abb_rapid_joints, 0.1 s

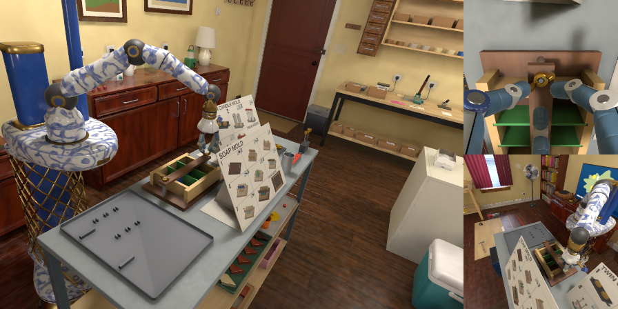R joints -47 49 -18 71 15 63 58, 522 344 968, 0 -1 -100, 87 -50 1, 26, tips 0 -21 147, 18 10 146, -18 10 147. Torso joints 584. Base. Camera 1133 -594 1549, -40 79 -47, 85 51 13
MoveAbsJ [-47.1,49.3,-18.2,70.5,15.0,62.5,57.7], vmax, fine, tool0;
g_MoveTo 25.8;
Set_thumb [0.0,-21.2,147.1];
Set_index [18.1,10.2,146.4];
Set_middle [-18.1,10.3,146.7];
Set_torso [584.2];
Set_base [0.0,0.0,0.0];

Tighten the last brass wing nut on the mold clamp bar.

MoveAbsJ [-43.0,49.7,-11.7,68.5,9.6,63.2,32.7], vmax, fine, tool0;
g_MoveTo 26.3;
Set_thumb [0.0,-21.5,147.3];
Set_index [18.0,11.0,147.2];
Set_middle [-18.3,10.5,146.9];
